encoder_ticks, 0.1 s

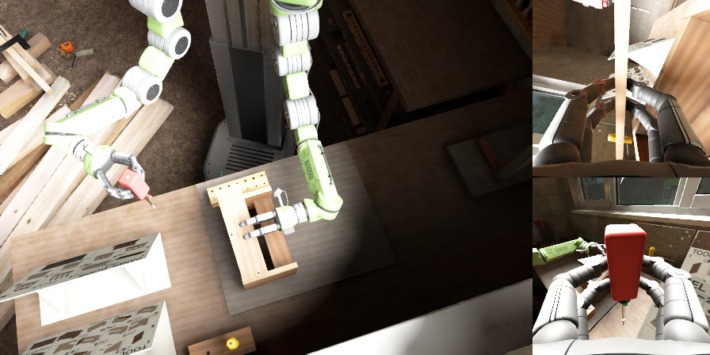R joints 22 0 54 63 125 -120 67, 575 -131 1168, 32 94 -15, 95 -32 1, 35, tips 18 -22 144, 18 29 147, -18 29 147, -18 -21 144. L joints 27 -5 45 50 122 -103 -46, 596 178 1029, 52 -85 0, -18 -11 -98, 6, tips 18 10 147, 18 -12 147, -18 -11 146, -18 11 146. Torso joints 753. Base. Camera 888 334 2208, -37 -11 -92, -24 97 -2
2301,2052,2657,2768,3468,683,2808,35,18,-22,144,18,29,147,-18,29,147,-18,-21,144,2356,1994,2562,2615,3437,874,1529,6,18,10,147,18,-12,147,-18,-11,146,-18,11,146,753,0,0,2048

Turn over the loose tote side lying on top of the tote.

2302,2052,2657,2769,3469,683,2809,20,18,15,122,19,-26,114,-17,-26,114,-17,27,109,2355,1959,2646,2630,3436,875,1797,0,18,-4,140,18,8,137,-18,8,137,-18,-8,137,753,0,0,2048
